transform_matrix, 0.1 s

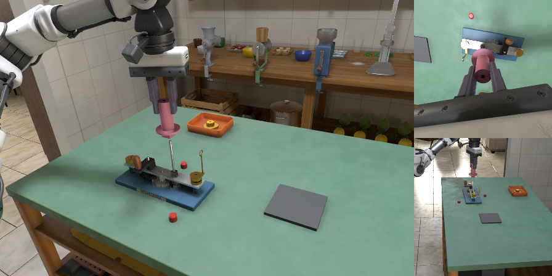R 571 -198 219, 0 0 -100, -21 98 0, 25. Base. Camera 51 -495 458, 82 33 -47, 34 -94 -6
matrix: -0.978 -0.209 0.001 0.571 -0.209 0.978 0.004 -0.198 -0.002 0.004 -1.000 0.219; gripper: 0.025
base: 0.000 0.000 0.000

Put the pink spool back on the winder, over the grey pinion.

matrix: -0.978 -0.209 0.001 0.571 -0.209 0.978 0.004 -0.198 -0.001 0.004 -1.000 0.215; gripper: 0.000
